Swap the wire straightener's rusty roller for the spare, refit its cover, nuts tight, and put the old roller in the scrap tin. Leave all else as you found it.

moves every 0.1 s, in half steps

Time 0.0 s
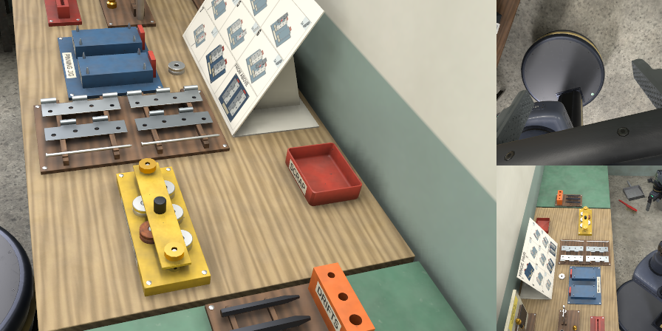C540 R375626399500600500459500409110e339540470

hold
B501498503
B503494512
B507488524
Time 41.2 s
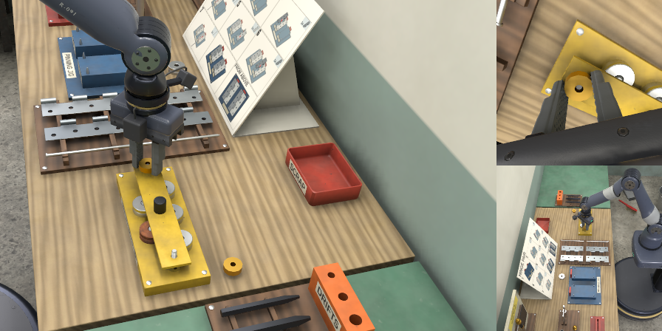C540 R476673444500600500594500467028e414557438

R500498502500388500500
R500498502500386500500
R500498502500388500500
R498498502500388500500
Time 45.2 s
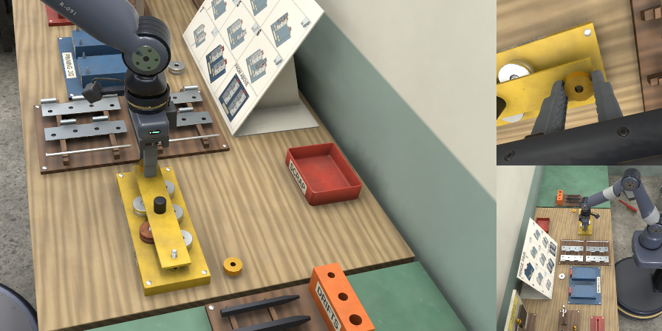C540 R476673445500600500469500595029e414557438

hold
hold
R498498500500448500500
R498498500500398500500
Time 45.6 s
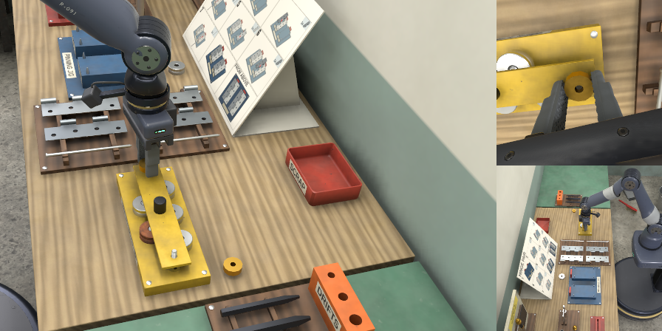C540 R476673445500600500445500583029e414557438

R498498500500384500500
R498498500500384500500
R500498500500384502500
R500498500500384502500
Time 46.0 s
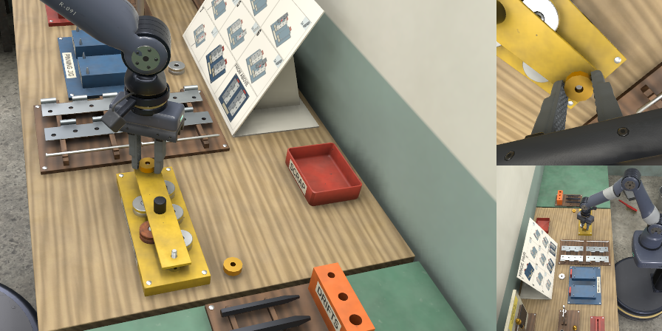C540 R476673445500600500400500509029e414557438

R500498500500382500500
R500498500500382500500
R500498500500382500500
R500498500500382500500
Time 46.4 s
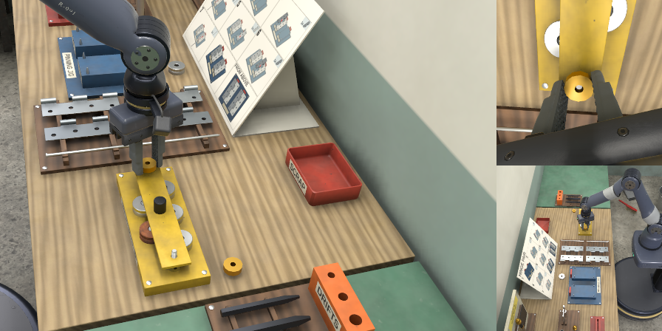C540 R476673445500600500431500428029e414557438

R500498500500382500500
R500498500500382500500
R500498500498384500500
R500498500498384500500
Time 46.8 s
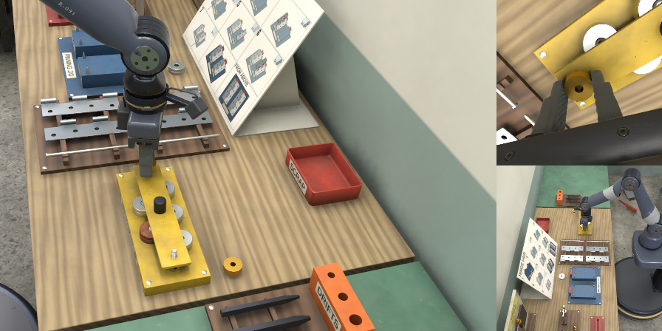C540 R476673445500600500513500401029e414557438

R500498500500382500500
R500498500500382500500
R500498500500382500500
R500498502500380500500
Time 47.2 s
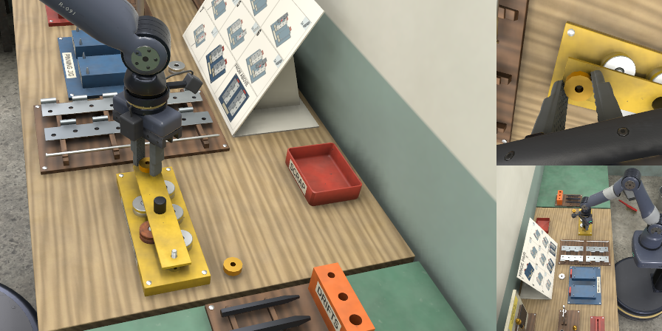C540 R476673444500600500586500449029e414557438

R500498502500382500500
R500498502500382500500
R500498502500382500500
R500498502500384500500
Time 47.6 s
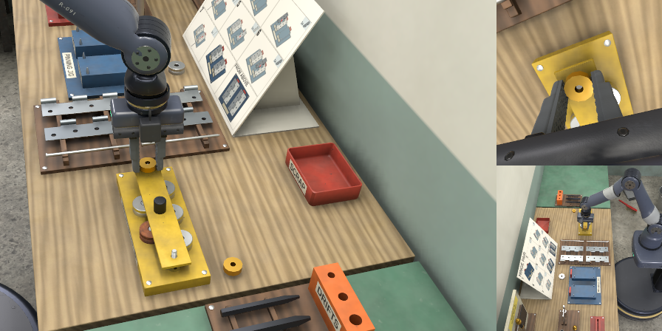C540 R476673444500600500594500535029e414557438

R500498502500384500500
R498498500500382500500
R498498500500380500500
R498498500500390500510
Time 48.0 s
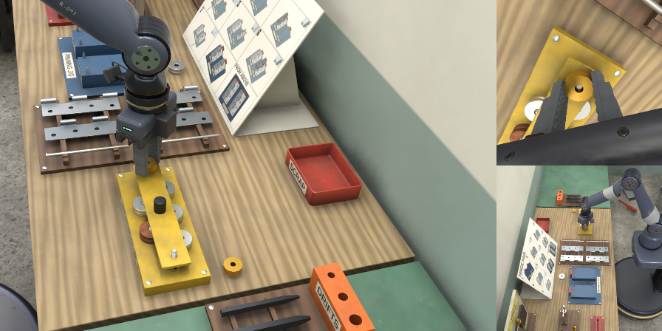C540 R476673444500600500531500595029e414557438

R498498500500432500509
R498498500500476500500
hold
R500498500500510500500
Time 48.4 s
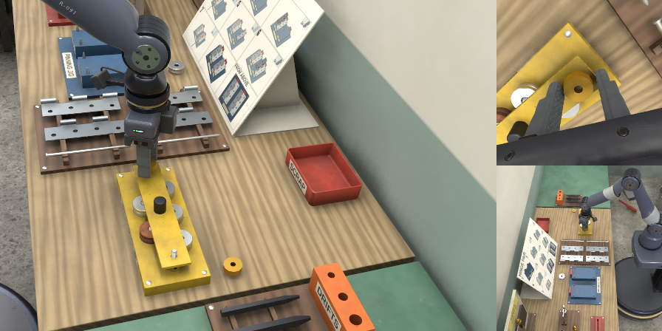C540 R476673445500600500512500599038e414557438

R500500500500552500500
R498500498500594500500
R498500498500612500500
R500498498500618500500
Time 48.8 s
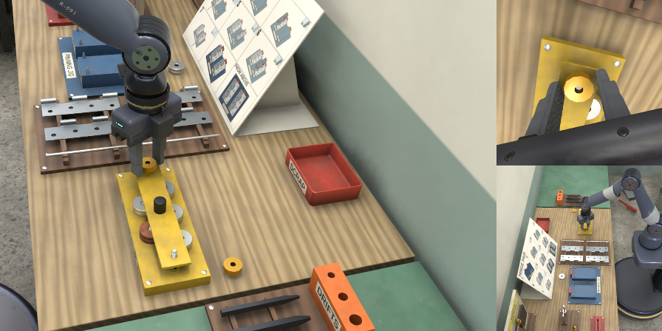C540 R476673445500600500573500568038e414557438

R500498500500618500500
R498498500500620500500
R498500500500618500500
R500500498500616500500
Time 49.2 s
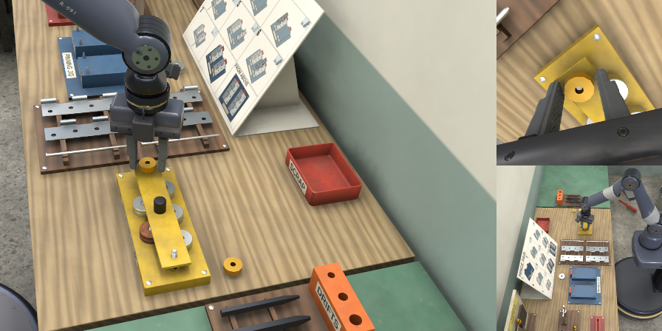C540 R476673445500600500599500484038e414557438

R500498498500616500500
R498498498500618500500
R498498500500618500500
R498500500500618500500
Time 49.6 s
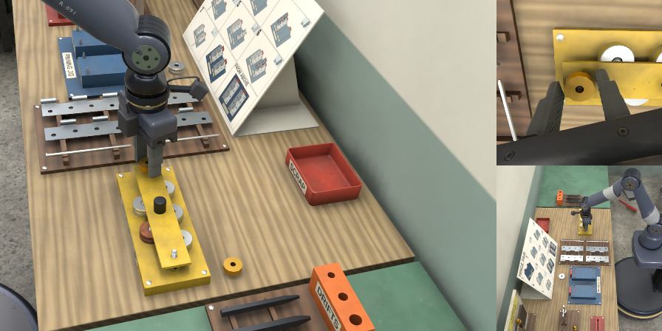C540 R476673445500600500550500413038e414557438

R500500500500618500500
R500500498500620500500
R498498498500618500500
R498498498500618500500
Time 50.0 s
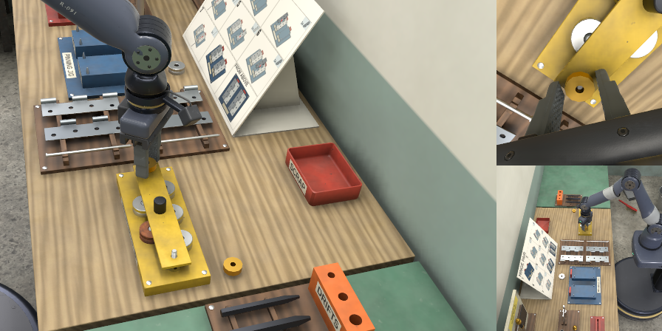C540 R476673445500600500463500407038e414557438

R498498500500616500500
R500500500500618500500
R500500500500618498500
R498498498500620498500
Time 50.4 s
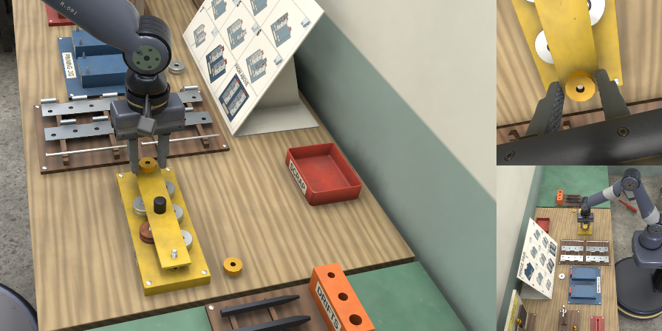C540 R476673445500600500404500472038e414557438

R498498498500618500500
R500498500500618500500
R500500500500618500500
R498500500500618500500
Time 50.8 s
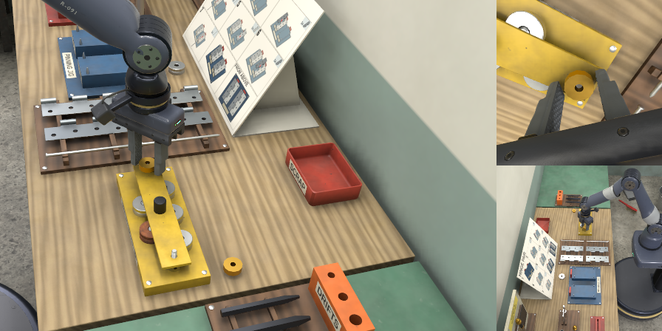C540 R476673445500600500418500558038e414557438

R498498498500618498500
R498498498500610498463
R498498500500568500500
R500500500500522500500
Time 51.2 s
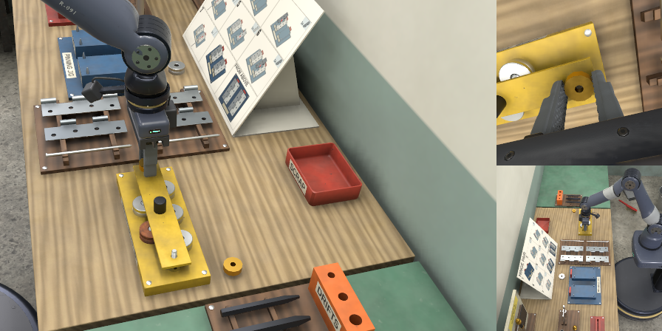C540 R476673445500600500469500595030e414557438

hold
hold
hold
R500500500500450500500
R500500500500400500500
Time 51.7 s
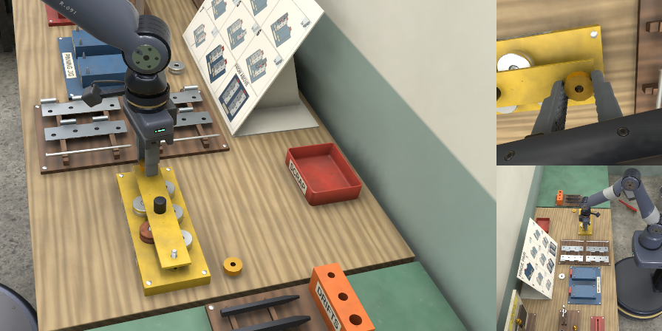C540 R476673445500600500445500584029e414557438

R500498500500384500500
R500498500500382500500
R500498500500380500500
R500498500500382500500
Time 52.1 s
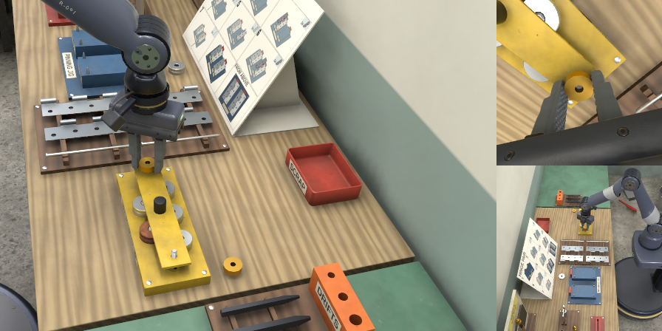C540 R476673445500600500400500509029e414556438

R500498500500382500500
R500498500500382500500
R500500500500380500500
R500500500500380500500
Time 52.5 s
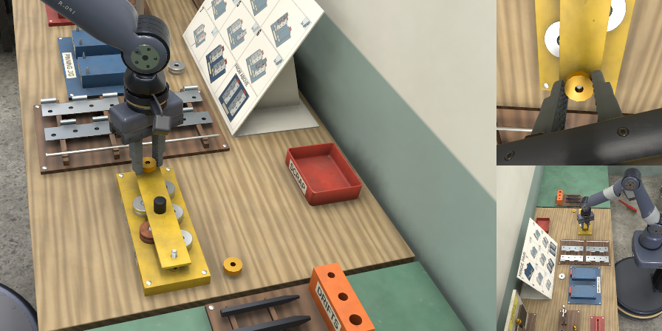C540 R476673445500600500430500428029e414556438

R500500500500382500500
R500500500500382500500
R500500500498382500500
R500500500498382500500
